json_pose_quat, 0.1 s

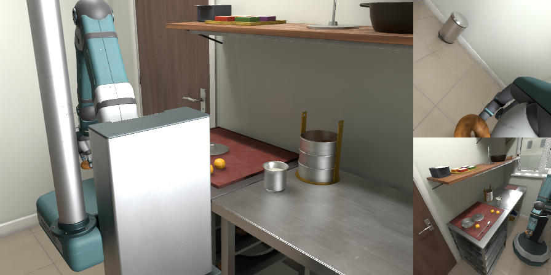R 528 -74 100, -8 -11 -99, 100 -1 -7, 31, tips 15 15 124, 15 77 126, 6 45 62. Base. Camera -801 385 636, 76 -57 -32, -60 -80 -2
{"arm": {"position": [0.528, -0.074, 0.100], "rotation": [0.012, 0.708, 0.703, -0.065], "gripper": 0.031, "thumb": [0.015, 0.015, 0.124], "index": [0.015, 0.077, 0.126], "middle": [0.006, 0.045, 0.062]}, "base": [0.000, 0.000, 0.000]}

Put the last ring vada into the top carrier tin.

{"arm": {"position": [0.530, -0.074, 0.100], "rotation": [0.011, 0.708, 0.703, -0.066], "gripper": 0.016, "thumb": [0.016, 0.026, 0.122], "index": [0.016, 0.066, 0.124]}, "base": [-0.022, 0.000, 0.000]}
